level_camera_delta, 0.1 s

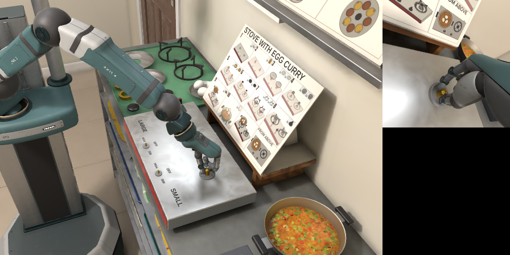R 49 803 790, 0 100 0, 94 0 -35, 0, tips 7 38 124, 25 54 124, 7 45 70. Base. Camera 887, 0 63 77, 100 0 0

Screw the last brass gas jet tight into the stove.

R501500500500500500500t513512498i496489496m500500500 B500500500
